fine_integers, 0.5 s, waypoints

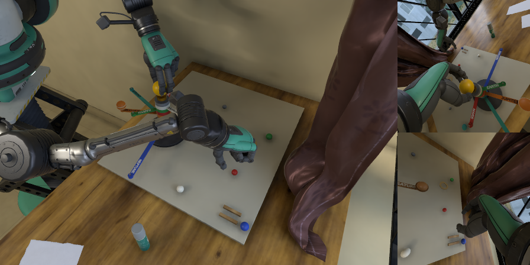R 705 -300 138, 4 -7 -100, 85 53 0, 16, tips 14 25 124, 15 69 126, 6 43 73, -10 40 63, -22 40 58. L 515 -87 199, 0 0 -100, -57 82 0, 34, tips 15 -21 124, 24 -70 125, 6 -70 124, -10 -43 56, -22 -42 51. Base. Camera 631 -669 641, -1 68 -74, 100 1 0
70454,-29952,13805,14954,26840,-663,1625,1443,2492,12420,1519,6927,12564,648,4308,7268,-973,4019,6321,-2153,3988,5819,51523,-8679,19884,-9472,29951,9,3367,1497,-2111,12402,2390,-6999,12532,618,-6957,12429,-1049,-4304,5574,-2202,-4172,5106,0,0,0

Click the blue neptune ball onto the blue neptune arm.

73897,-39818,8583,17637,24430,-1472,1614,1456,2475,12423,1512,6900,12558,646,4297,7395,-972,4014,6619,-2111,3934,5930,51457,-8656,19351,-9489,29985,85,1890,1806,-4209,11900,2273,-5868,12263,595,-6122,12252,-1026,-4252,5582,-2146,-4127,5162,3,-3,1
